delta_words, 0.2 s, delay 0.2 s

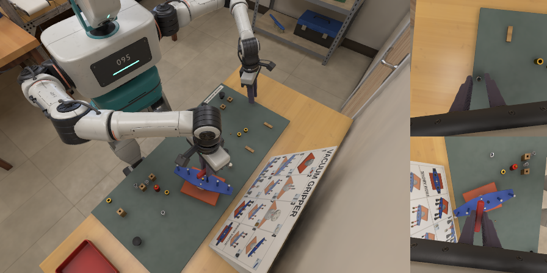R -3 677 287, 0 100 0, -62 0 79, 15. L 204 814 695, 19 98 -8, -39 0 -92, 30. Base. Camera 863, -1 86 52, 100 2 0

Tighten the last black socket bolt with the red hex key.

R up 4 ccw 34 close 15 L right 0 B500500500
